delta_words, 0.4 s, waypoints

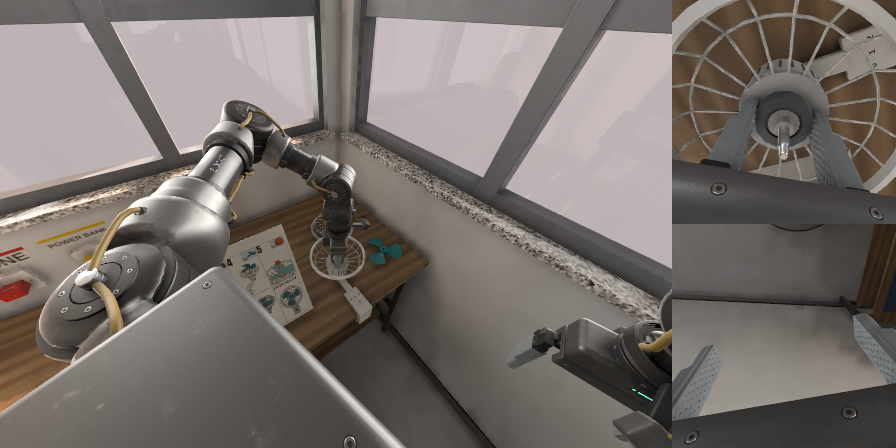R 312 376 57, 0 100 0, -77 0 64, 110. L 5 600 449, -1 100 0, 3 0 -100, 44. Base. Head 40 45. Camera 712, 0 70 71, 100 0 0

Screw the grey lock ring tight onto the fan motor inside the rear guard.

R right 0 L right 0 cw 1 open 13 B500500500
